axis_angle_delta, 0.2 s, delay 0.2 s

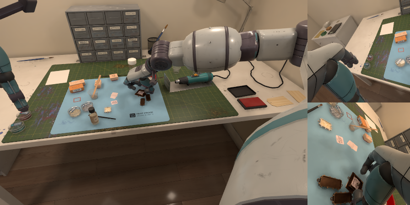R 674 -577 13, 9 -29 -95, 97 26 1, 28, tips 24 24 133, 25 91 135, 9 54 93. L 691 -127 256, 0 0 -100, -100 0 0, 119, tips 22 14 152, 30 -130 154, 6 -130 154. Camera 228 -69 488, 45 -63 -63, -81 -59 0

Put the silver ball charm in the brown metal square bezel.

right position: -0.9 -0.2 4.7; rotation: 0.84 0.46 -0.30 0.1; gripper: 2.8; thumb: 0.0 0.0 0.0; index: -0.1 0.0 0.0; middle: 0.0 0.0 -0.1
left position: 0.0 0.0 0.0
